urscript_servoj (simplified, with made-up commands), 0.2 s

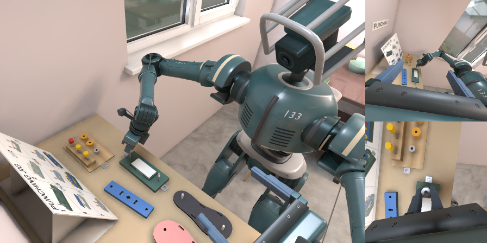R joints 66 70 -75 122 -119 96 114, 400 -356 85, 15 -31 -94, -89 -45 0, 21. L joints 72 31 -25 77 -54 89 -28, 497 123 443, -13 -98 -18, -96 8 27, 110. Torso joints 366. Base. Camera 722 197 782, -56 -51 -66, -73 68 9
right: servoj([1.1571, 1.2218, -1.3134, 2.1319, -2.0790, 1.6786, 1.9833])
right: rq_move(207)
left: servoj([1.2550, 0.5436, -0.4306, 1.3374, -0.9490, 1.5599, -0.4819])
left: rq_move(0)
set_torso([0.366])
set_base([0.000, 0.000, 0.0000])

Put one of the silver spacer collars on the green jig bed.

right: servoj([1.1465, 1.2203, -1.3186, 2.1283, -2.0901, 1.6668, 1.9862])
right: rq_move(255)
set_base([0.000, 0.000, -0.0001])
